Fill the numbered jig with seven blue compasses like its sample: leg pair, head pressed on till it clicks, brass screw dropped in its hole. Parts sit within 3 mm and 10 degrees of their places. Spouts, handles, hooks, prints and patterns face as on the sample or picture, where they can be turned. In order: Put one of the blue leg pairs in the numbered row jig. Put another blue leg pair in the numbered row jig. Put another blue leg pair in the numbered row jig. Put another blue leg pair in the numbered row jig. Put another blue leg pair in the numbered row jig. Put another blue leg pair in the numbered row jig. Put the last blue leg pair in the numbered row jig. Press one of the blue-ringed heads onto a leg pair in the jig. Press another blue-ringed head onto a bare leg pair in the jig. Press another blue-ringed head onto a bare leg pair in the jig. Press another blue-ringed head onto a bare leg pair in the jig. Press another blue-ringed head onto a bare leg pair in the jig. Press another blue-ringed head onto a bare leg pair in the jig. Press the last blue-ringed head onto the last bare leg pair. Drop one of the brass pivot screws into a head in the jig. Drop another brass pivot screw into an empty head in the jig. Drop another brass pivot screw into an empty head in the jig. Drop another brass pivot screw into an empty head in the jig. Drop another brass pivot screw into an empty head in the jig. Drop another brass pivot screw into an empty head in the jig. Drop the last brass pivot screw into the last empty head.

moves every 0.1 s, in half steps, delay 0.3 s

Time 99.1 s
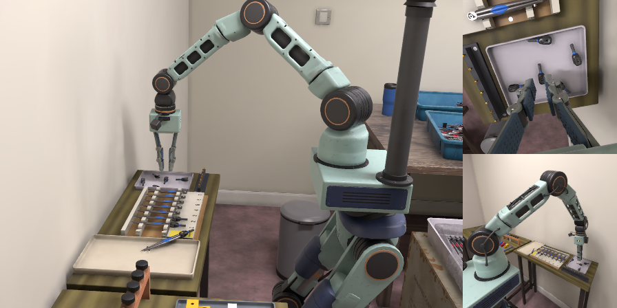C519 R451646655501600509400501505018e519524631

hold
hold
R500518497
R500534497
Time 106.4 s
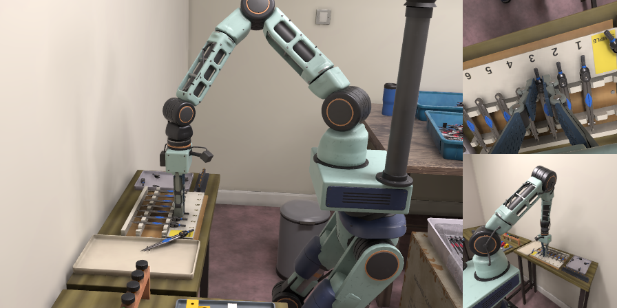C519 R469652586501600501495501400017e518517617

R498484501
R496468505501494502500
R491454519500474503500
R486450539500454503500
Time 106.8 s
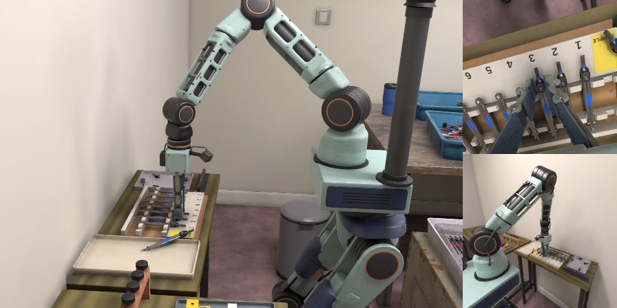C519 R469650586501600501494501400018e518516617

R479466567500438503500
R473484586500430503500e525524573
R467496595500428503500e521538581
R467500599500426503500
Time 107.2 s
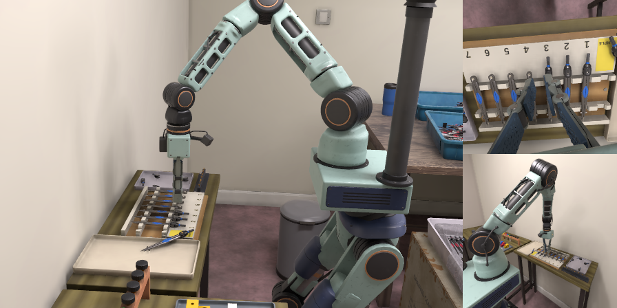C519 R465641597498600500532501405018e525513625

R468500596498426504500
R468500596498428504500
R466500598498428501500
R466502598498426501500e511564556
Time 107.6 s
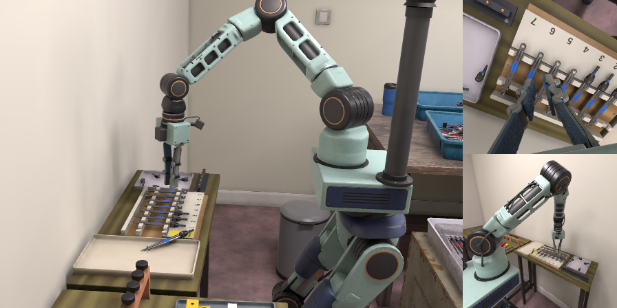C519 R458640618497600497577500436018e530523642

R466502598498424501500e506568550
R468500596500426503500e499562537
R465500596500426503500
R467504595498428501500
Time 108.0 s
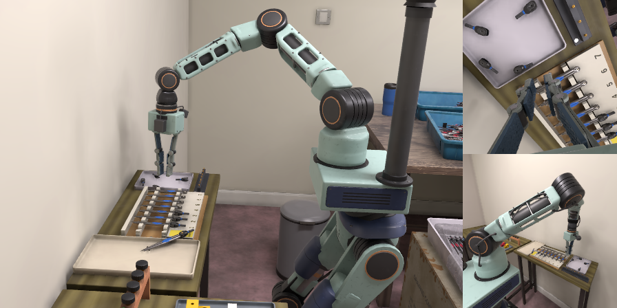C519 R452641637499600494598499480018e532536654

R469518588497428500500
R474532575500434500500
R482538544501448502500
R492532516503468500500
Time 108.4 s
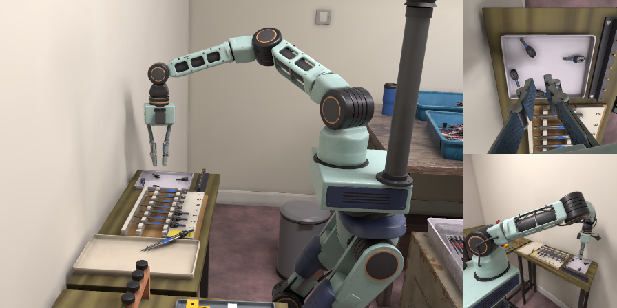C519 R445643659504599490592500540018e528551658

R497520502503484500500
R498506501
hold
R500498500500500500500
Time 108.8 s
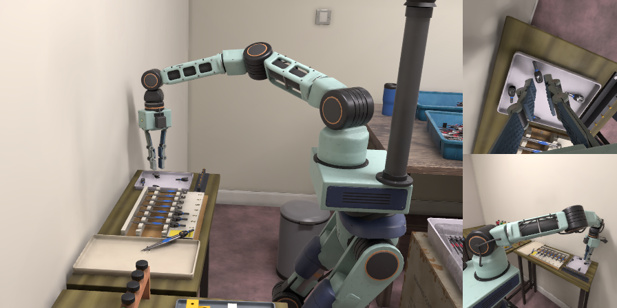C519 R443649663506599492581500558018e523558657

hold
hold
R497518500
R494534499500502500500e493526500
R496534501
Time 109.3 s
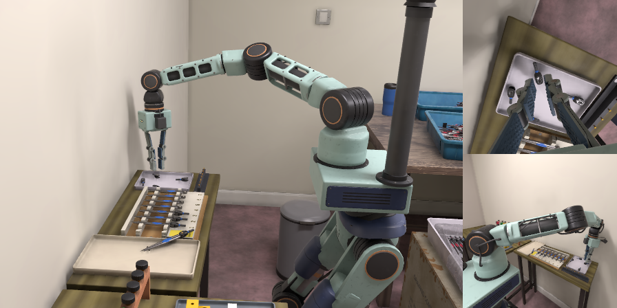C519 R443648663506599492581500558018e523558657

R497524500
hold
hold
R501500502
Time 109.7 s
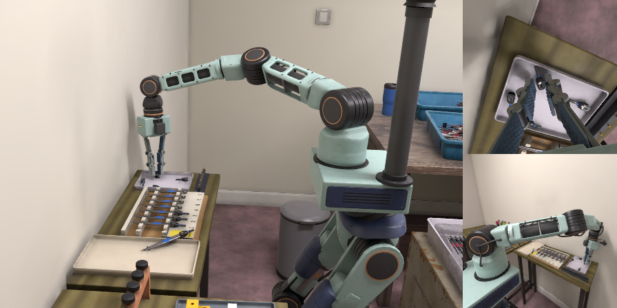C519 R442654663506599492582500558018e522563656

hold
hold
hold
R500500500500502500482
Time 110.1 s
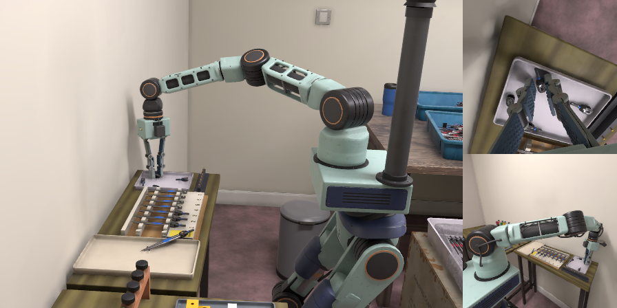C519 R442655663506599492582500558018e522563657

hold
R500500500500500500500
hold
hold
hold
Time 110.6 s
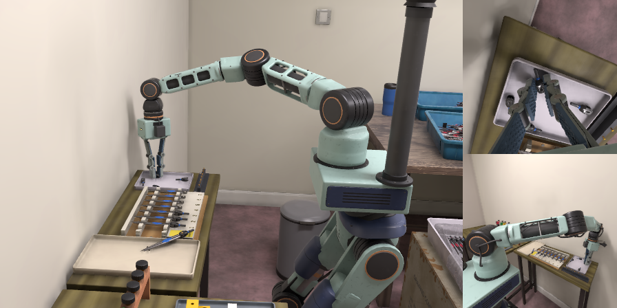C519 R442655663506599492582500557013e522563657

R500492500
R500478500
R500460497500510500500
R506446491501530502500
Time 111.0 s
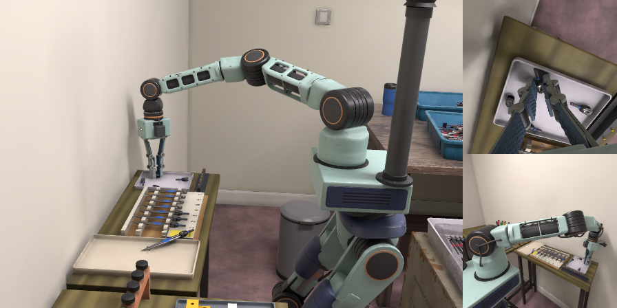C519 R442655663506599492582500557013e522563657

R515444472501548502500
R528452446501560502500e539436509
R536470426502566499500e542436504
R541488417502568499500
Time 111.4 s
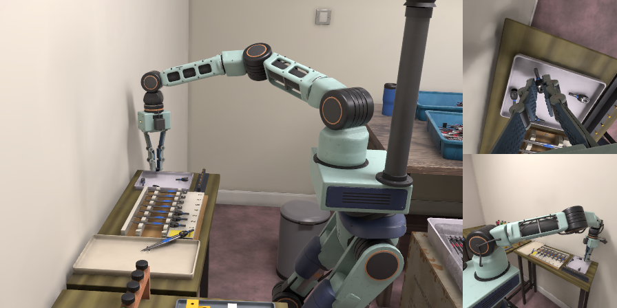C519 R443646662503600492590500544013e526553657

R543498416499568498500
R544500413499570498500
R544500413502570499500
R544500410502570499500e503440459
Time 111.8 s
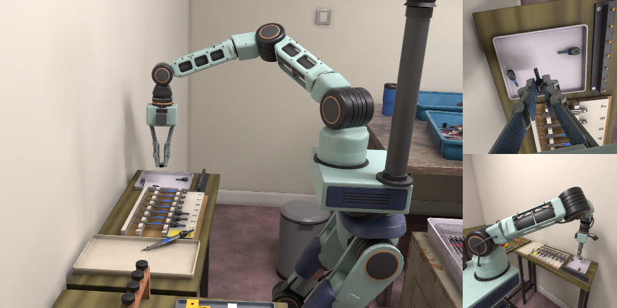C519 R451641646499600494600501496013e534538656

R544500413500570497500
R542500414499570496500
R542500414499568496500
R542500414500568497500
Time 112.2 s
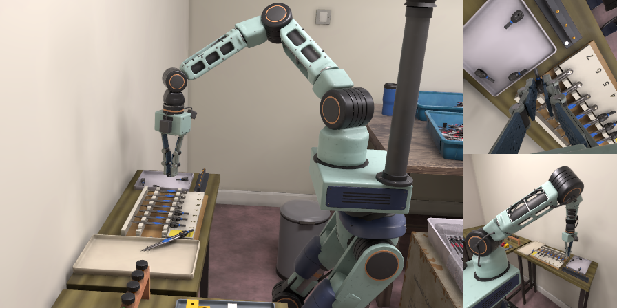C519 R462641624496600498580501440013e535524647

R540506415500568497500e484462436
R540516418499570496500e477476440
R533532432499564496500
R519544457499554496500
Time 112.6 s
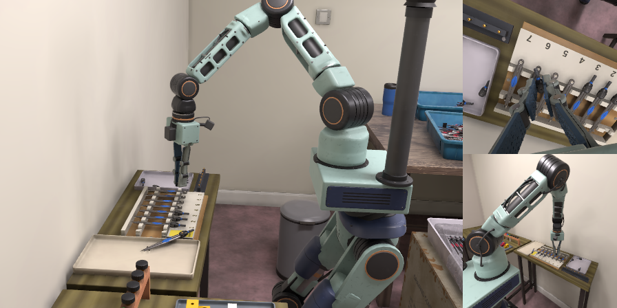C519 R469641607497600500546501411013e532513632

R508544480498538497500
R503532493497524500500
R502514499500512500500
R500504500
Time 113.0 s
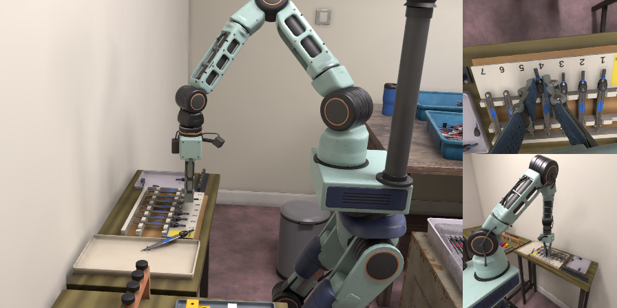C519 R475648595501600501503501400013e525513623

R498502501500502500500
hold
hold
hold
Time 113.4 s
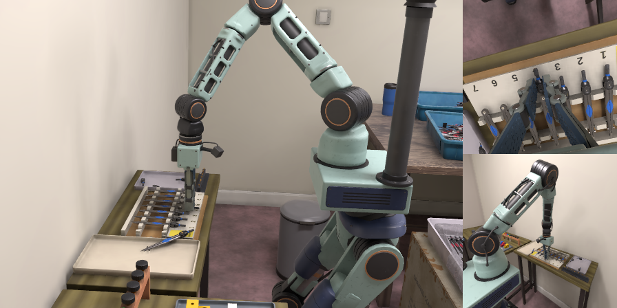C519 R475651595501600501495501400013e523514622

R496500501
R494504502
R497508500
R500510500
R500500500
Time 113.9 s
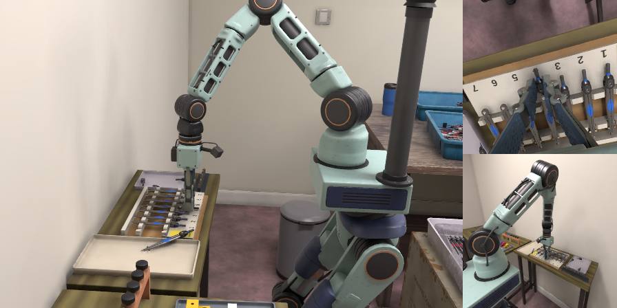C519 R475652595501600500494500400013e523514622

hold
hold
hold
hold
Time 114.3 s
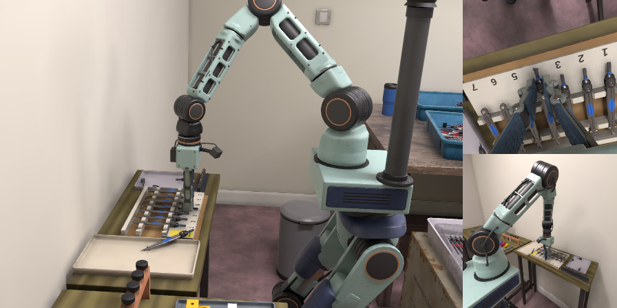C519 R475652595501600500494500400013e523514622

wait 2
R499500498
R497500500
R493500500
R488500501
R487500499
R487500499
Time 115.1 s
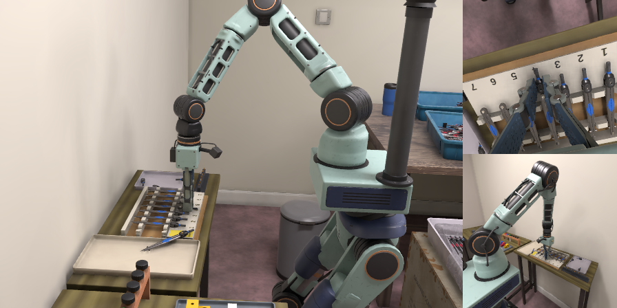C519 R474652595501600500494500400013e523515622

R488500501
R488500501
R488500501
R488500501
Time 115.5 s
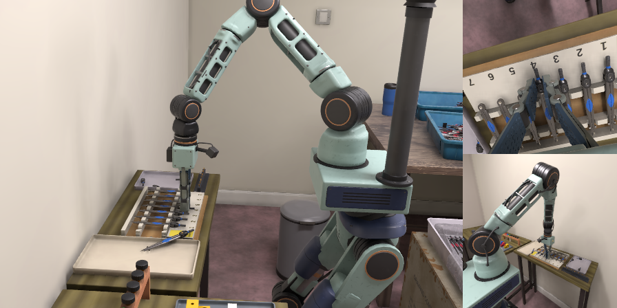C519 R471652595501600500494500400013e522516623

R490500500
hold
hold
R500500500500500500500
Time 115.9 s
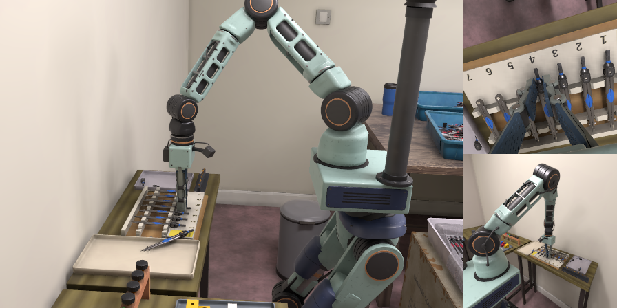C519 R470652595501600500494500400013e521517623

hold
hold
hold
R500500500500500500510
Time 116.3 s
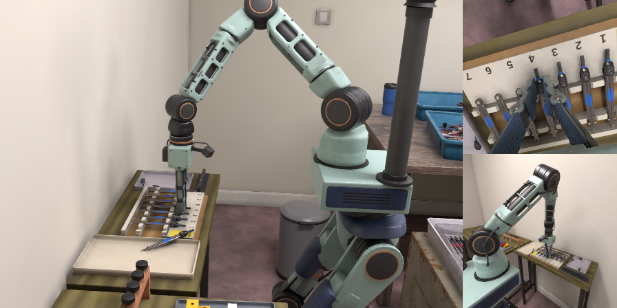C519 R470652595501600500494500400013e521517623

R500500500500500500505
hold
hold
R498496501
R497482500501500502500
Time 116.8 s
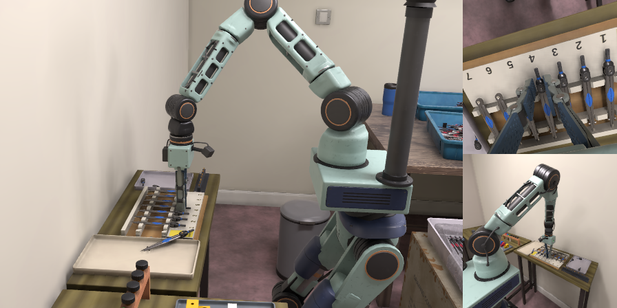C519 R470652595501600500494500400017e521517623

R497470502501506502500
R499466506500524503500
R499466516500544503500
R499468530500558500500
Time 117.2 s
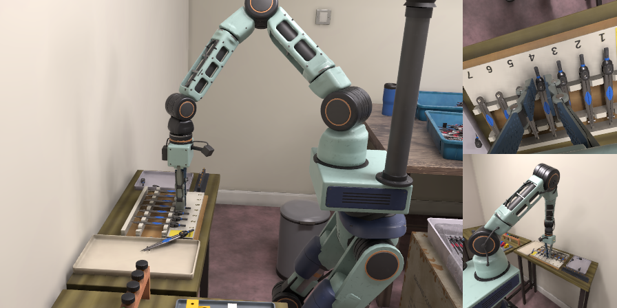C519 R469649595501600501494501400018e523515622

R498474543500564500500
R497484551501568502500e517486500
R497494554501568502500
R497500554501568502500
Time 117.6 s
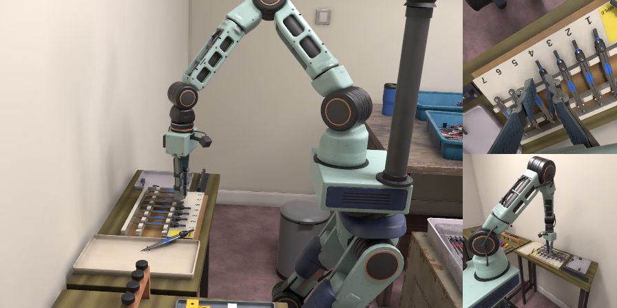C519 R469642600500600501460501408018e528509619

R495500552501568502500
R497500554501566502500
R497500554503566500500
R497500554503566500500
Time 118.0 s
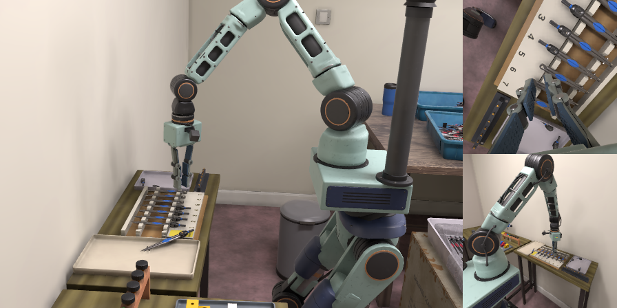C519 R468641611499600502419500441018e529507619

R495500552503566500500e497504502
R497500554503566500500
R497500554503568500500
R497500551502566499500
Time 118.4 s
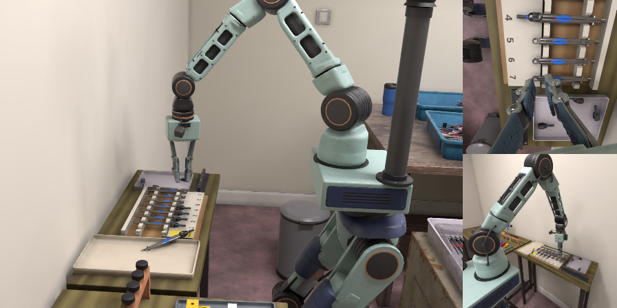C519 R467641625500600504400500495018e529508619

R497500554502568499500
R497502554502566499500
R497500554503566498500e487514509
R495500555503568498500
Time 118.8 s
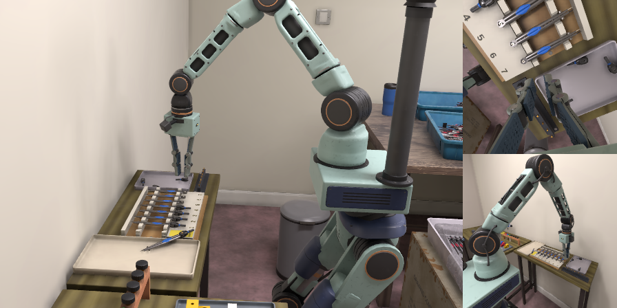C519 R467640635503600505408501540018e526510619

R496504557502568499500
R495508552502566499500
R498516548502566499500
R496528540502564499500
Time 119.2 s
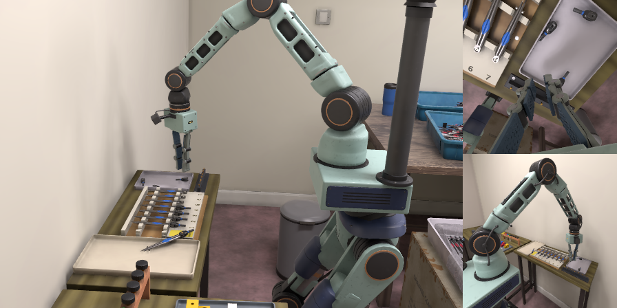C519 R466641647506600504440501580018e523514621

R498534528502556499500
R500528514502540499500e484524509
R500518503502524499500e492514506
R500508500
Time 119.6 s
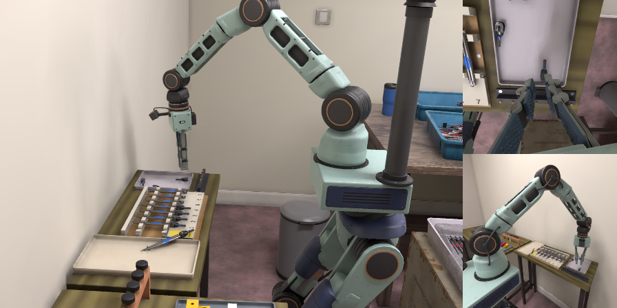C519 R465645657509600501485501599018e518520623

R500502500500502500500
hold
hold
R500518497500506500500
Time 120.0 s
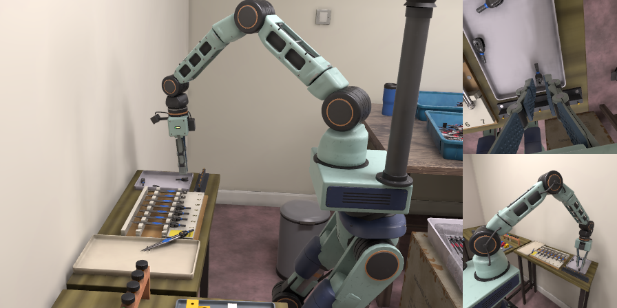C519 R465649658510600500501500600018e517522624

R502534496500512500500
R500534497500512500500
R500522500501508502500
R500510500
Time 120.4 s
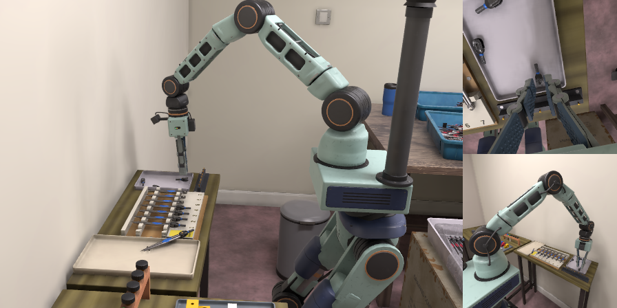C519 R466651657510600499504500600018e515524625

hold
hold
R500502500500500500482
hold
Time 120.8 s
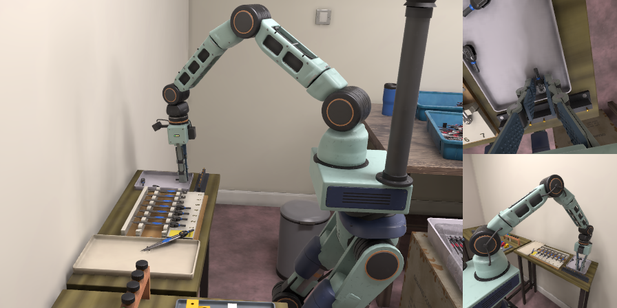C519 R466655657509600499509500600018e514525625

hold
hold
R501500502
hold
R500492500
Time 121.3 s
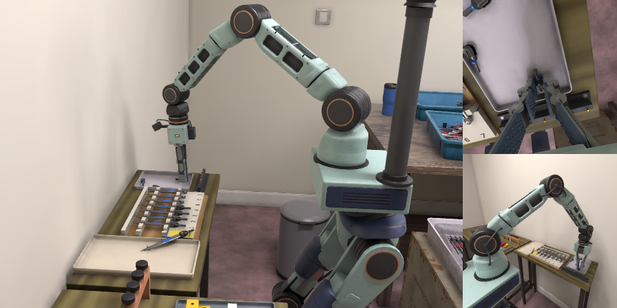C519 R466655657509600499509500600013e514525625

R500480500
R500468500500490500500
R500464497500470500500
R501460492500452500500
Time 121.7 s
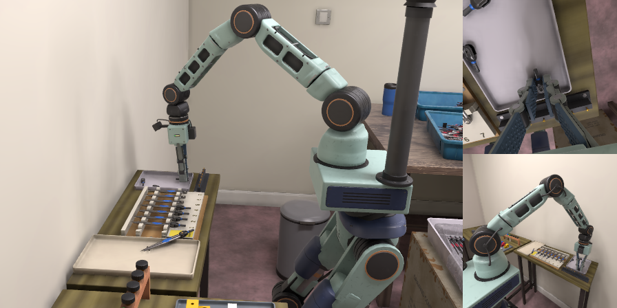C519 R466654657509600499509500600013e515524624

R503460480498438501500
R505464469498432501500
R508472460500430503500e533466494
R509482454498432501500
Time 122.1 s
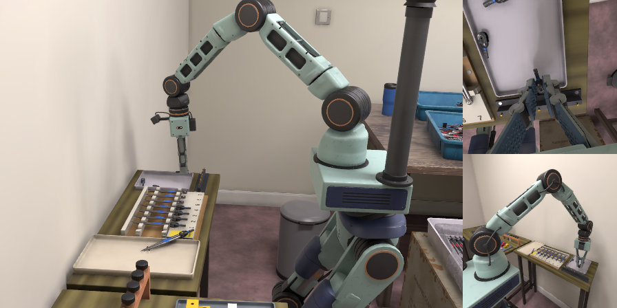C519 R466646656509600502483500598013e519518623

R510492451498432501500
R510498449498432501500
R510500449497432502500
R511500450496432501500
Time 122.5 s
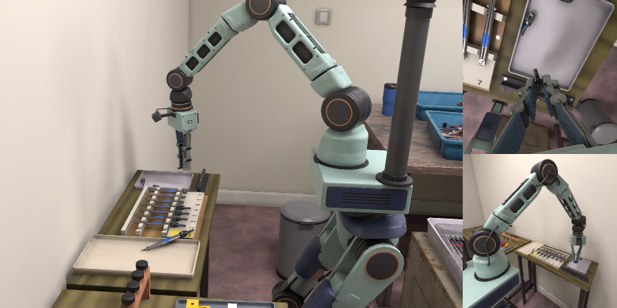C519 R468641647505600505435500576013e526511621

R511500450497430500500e518488504
R509500450497430500500e516490506
R510500451497432500500e515492504
R510500451497432500500e513492505
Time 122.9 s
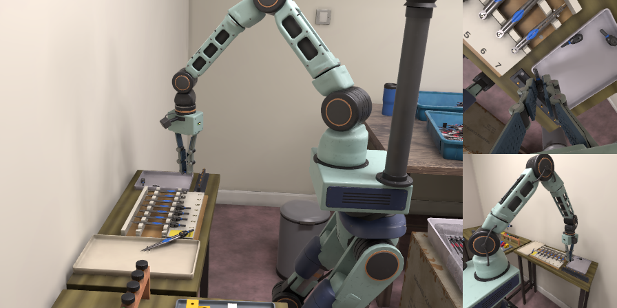C519 R470641636502600505406500533013e530508620

R511500450497432500500e511494505
R510500449497432500500e511496505
R510500451497432500500e509498506
R510500451497432500500e505500507
